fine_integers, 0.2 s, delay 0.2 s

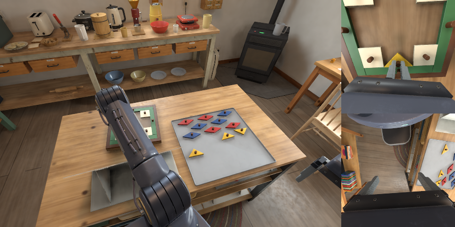R 377 3 398, 0 0 -100, 0 100 0, 110. L 28 789 49, 0 0 -100, -44 -90 1, 12. Base. Head 62 46. Camera 9 72 801, 33 61 -72, 88 -47 0
37667,291,39848,6,-31405,12,11000,2798,78904,4885,30561,-7060,-31,1194,0,0,0,10774,8020

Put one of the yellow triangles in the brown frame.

37668,269,39848,5,-31411,-1,11000,2706,78923,4635,30565,-7057,-40,2694,-9,10,-1,10773,8020
